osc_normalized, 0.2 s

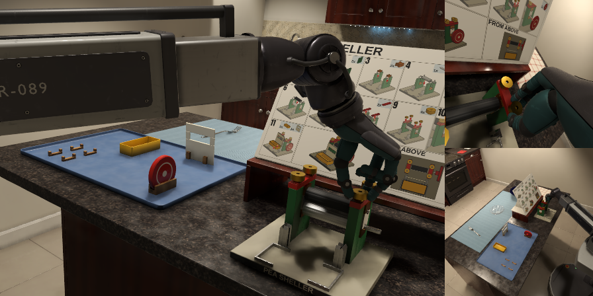R 677 -258 142, 1 1 -100, 79 -61 0, 17, tips 15 30 122, 24 61 123, 6 62 122, -8 30 75, -17 31 66. Base. Camera 88 -541 381, 67 69 -29, 73 -68 7

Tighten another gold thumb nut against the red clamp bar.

[0.000, 0.000, 0.000, 0.000, -0.001, -0.056, 0.96, 0.000, 0.013, -0.002, -0.003, -0.014, -0.007, -0.003, -0.013, -0.005, 0.002, -0.005, -0.022, -0.002, 0.001, -0.020, 0.000, 0.000, 0.000]
